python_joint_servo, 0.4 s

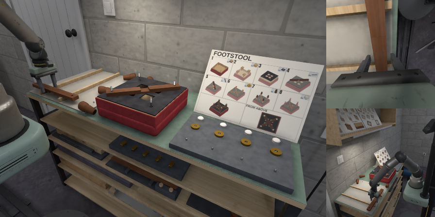R joints -65 43 -27 108 31 37 108, 397 345 45, 0 0 -100, -100 -1 0, 58. Torso joints 511. Base. Camera -92 -617 457, 76 42 -51, 49 -87 2
arm.servo_j([-1.138, 0.750, -0.475, 1.881, 0.540, 0.645, 1.893])
arm.gripper.move(0.058)
torso.move(0.511)
base.move(0.000, 0.000, 0.000)

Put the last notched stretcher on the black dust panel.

arm.servo_j([-1.136, 0.750, -0.474, 1.882, 0.542, 0.641, 1.891])
arm.gripper.move(0.018)
